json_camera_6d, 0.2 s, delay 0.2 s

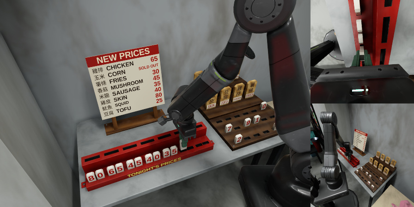R 115 160 830, 6 79 61, -33 -56 76, 11. Base. Camera 685, -5 -79 -61
{"arm": {"position": [0.115, 0.160, 0.830], "rotation": [-0.942, 0.244, -0.232, -0.332, -0.558, 0.761], "gripper": 0.011}, "base": [0.000, 0.000, 0.000]}

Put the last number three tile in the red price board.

{"arm": {"position": [0.115, 0.166, 0.835], "rotation": [-0.942, 0.242, -0.233, -0.332, -0.558, 0.761], "gripper": 0.000}, "base": [0.000, 0.000, 0.000]}
